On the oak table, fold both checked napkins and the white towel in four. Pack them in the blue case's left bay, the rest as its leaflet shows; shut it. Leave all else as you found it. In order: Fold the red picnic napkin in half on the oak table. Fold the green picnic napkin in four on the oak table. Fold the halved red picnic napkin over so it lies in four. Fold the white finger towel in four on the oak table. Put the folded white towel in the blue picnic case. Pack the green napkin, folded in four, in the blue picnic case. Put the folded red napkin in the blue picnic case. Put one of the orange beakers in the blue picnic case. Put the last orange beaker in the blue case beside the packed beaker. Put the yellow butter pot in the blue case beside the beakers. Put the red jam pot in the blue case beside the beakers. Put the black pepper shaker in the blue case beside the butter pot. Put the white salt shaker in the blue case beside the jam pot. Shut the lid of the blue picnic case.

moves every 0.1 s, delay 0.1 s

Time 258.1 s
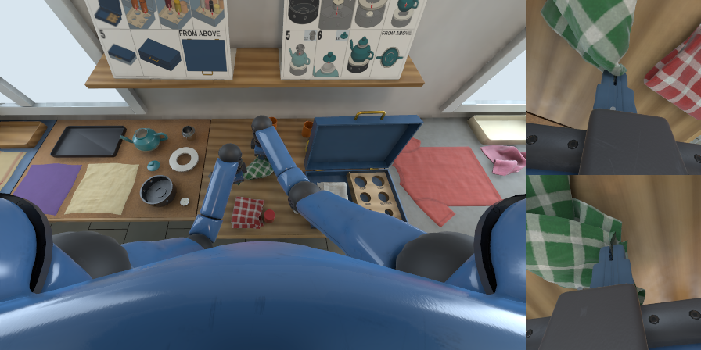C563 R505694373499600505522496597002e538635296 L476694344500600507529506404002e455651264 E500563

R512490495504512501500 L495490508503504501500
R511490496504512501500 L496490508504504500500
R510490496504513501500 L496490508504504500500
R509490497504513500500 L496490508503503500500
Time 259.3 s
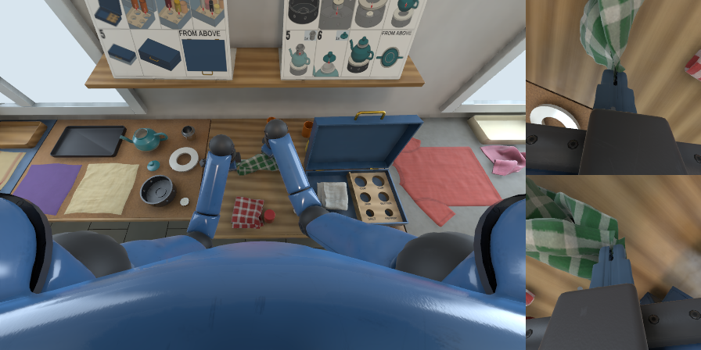C563 R515680370497596527569482570002e545644282 L471680355500596527513527405002e455650266 E500563

R504488501507511503500 L497489509508502502500
R503488501507511504500 L497488509507503501500
R503488501507510504500 L498488509507503501500
R503489501507510503500 L498488509507503501500
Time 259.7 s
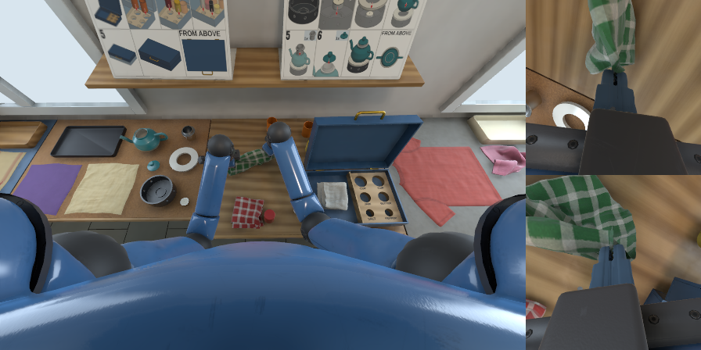C563 R516675370497593537580480556003e546646278 L471675359499593537508537408002e455650265 E500563

R503488501507510503500 L498488509507503502500
R503487501507510504500 L498487509507502502500
R503487501507510504500 L498486509508502501500
R503486502507510504500 L499486509508503501500
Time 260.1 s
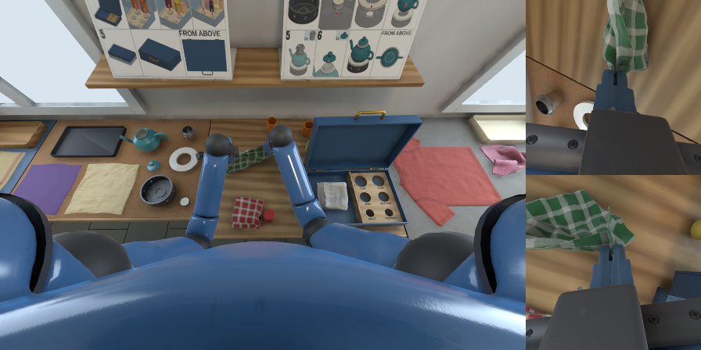C563 R517670371497589546588480543003e547647274 L470670363499589546504546411002e455651264 E500563

R502486501507510503500 L499485509507503501500
R502485501507510504500 L499484509508502501500
R501484502508509505500 L499483509509501501500
R502482503508507504500 L499483509510500501500
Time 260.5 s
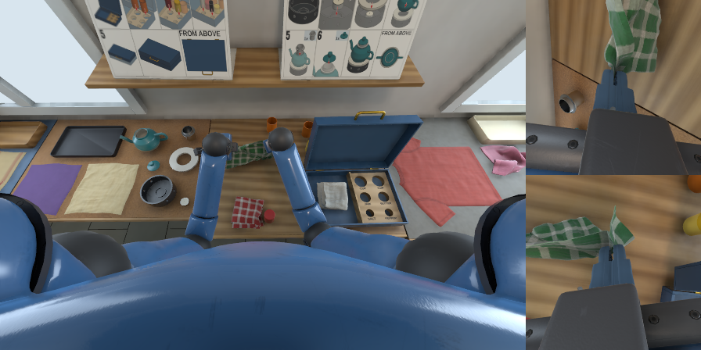C563 R518664371499583556595483527003e548648271 L470664367500583556500556417002e454651264 E500563

R502481503508506504500 L500481509511500500500
R502480504508506505500 L500480509511500500500
R501480504508507505500 L499479509510500500500
R501479505508507505500 L499478510511500500500
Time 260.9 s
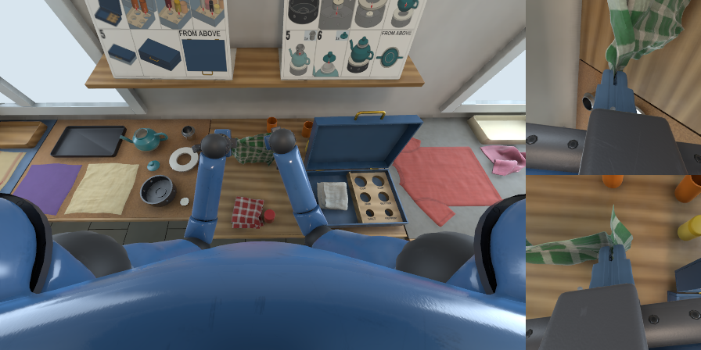C563 R518655373499575566598488516003e548649270 L470656371500573568500568427002e454651262 E500563

R502479505508506505500 L499478510511500500500
R501482504507505504500 L499482507508499500500
R501487503505504502500 L499487505506499501500
R501493502 L499493503
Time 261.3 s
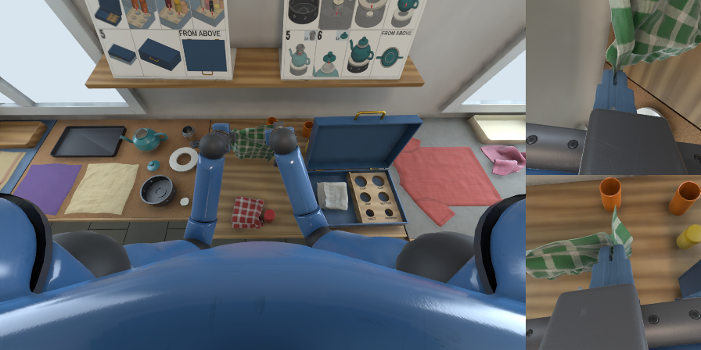C563 R518647375500567574600494507003e548649270 L470647375500562578500578438002e454651262 E500563

R501497501501501500500 L499498501501500500500
hold
hold
L499500499
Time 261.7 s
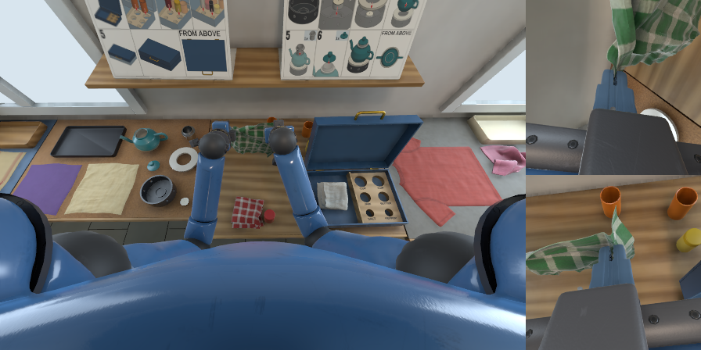C563 R518646375500567575600494506003e548649270 L470646375500562579500579438002e454651262 E500563

hold
hold
hold
hold
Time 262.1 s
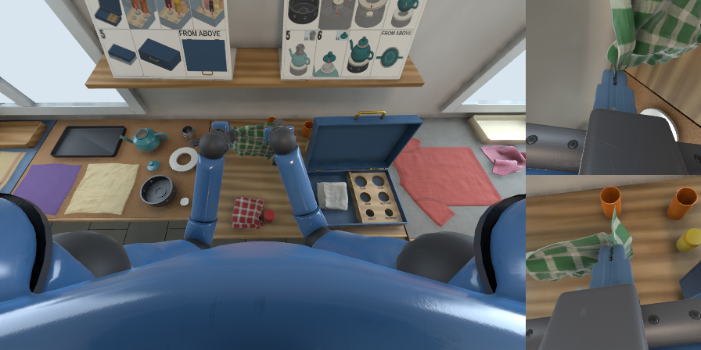C563 R518646375500567575600494506003e548649270 L470646375500562579500579438002e454651262 E500563

hold
hold
hold
hold
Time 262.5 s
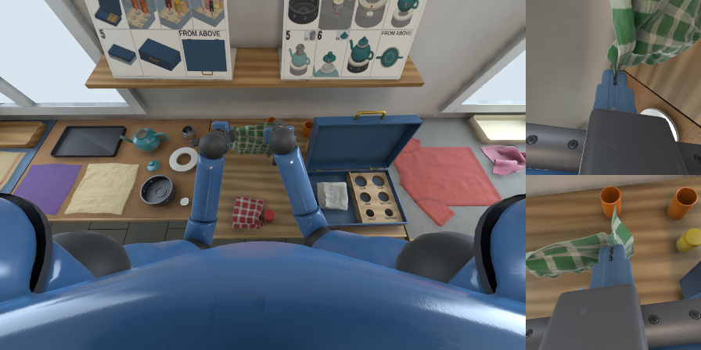C563 R518646375500567575600494506003e548649270 L470646375500562579500579438002e454651262 E500563

R501501511 L499501510501499500500
R501501522501500499500 L499501522
R501503531502500499500 L499503532501500500500
R500505535503500499500 L500504536502500500500
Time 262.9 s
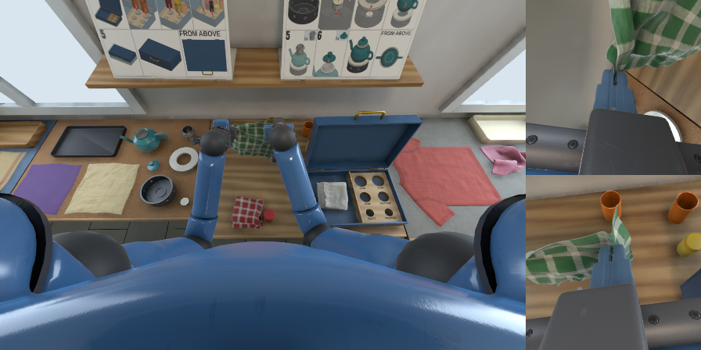C563 R518646383500565576600493506003e547647275 L470646383500561580500580439002e455650269 E500563

R500506533503500500500 L500505533503499500500
R500506526503500500500 L500506527503499500500
R500506519504500499500 L500507520
R501508512504500499500 L499508513502500500500
